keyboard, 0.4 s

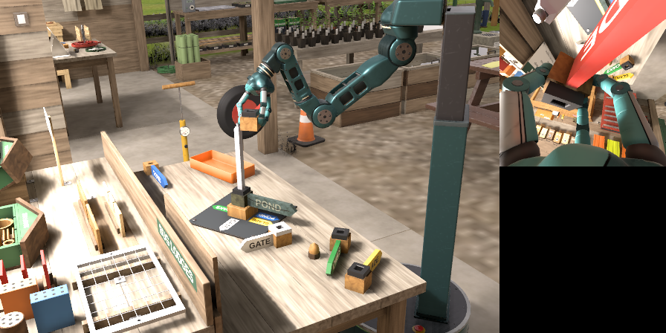R 5 503 1656, -9 87 -48, 98 -1 -21, 48, tips 0 -59 155, 17 10 156, -16 9 156. Base. Camera 892, -2 38 93, 100 5 0

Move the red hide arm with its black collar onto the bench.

> d63 f68 s46 i1 q16 x15
